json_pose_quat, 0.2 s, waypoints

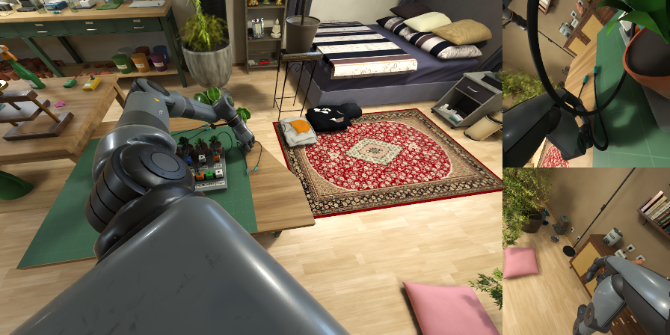R 391 -338 298, -1 0 -100, -20 -98 0, 28, tips 17 16 108, 27 77 109, 6 44 75, -13 40 67. L 498 443 4, 24 -9 -97, 14 99 -6, 0, tips 17 -39 108, 24 -51 109, 6 -45 63, -14 -43 56. Base. Head 43 54. Camera 103 50 621, 42 40 -81, 68 -73 0
{"right": {"position": [0.391, -0.338, 0.298], "rotation": [0.000, 0.995, -0.101, -0.005], "gripper": 0.028, "thumb": [0.017, 0.016, 0.108], "index": [0.027, 0.077, 0.109], "middle": [0.006, 0.044, 0.075], "ring": [-0.013, 0.040, 0.067]}, "left": {"position": [0.498, 0.443, 0.004], "rotation": [0.125, 0.067, 0.989, -0.039], "gripper": 0.000, "thumb": [0.017, -0.039, 0.108], "index": [0.024, -0.051, 0.109], "middle": [0.006, -0.045, 0.063], "ring": [-0.014, -0.043, 0.056]}, "base": [0.000, 0.000, 0.000], "head": [0.752, 0.951]}

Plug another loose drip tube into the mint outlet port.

{"right": {"position": [0.391, -0.339, 0.298], "rotation": [0.000, 0.994, -0.109, -0.005], "gripper": 0.027, "index": [0.026, 0.077, 0.108]}, "left": {"position": [0.501, 0.449, 0.003], "rotation": [0.126, 0.066, 0.989, -0.044], "gripper": 0.023, "thumb": [0.017, -0.019, 0.108], "index": [0.026, -0.074, 0.109], "middle": [0.006, -0.045, 0.072], "ring": [-0.013, -0.040, 0.066]}}
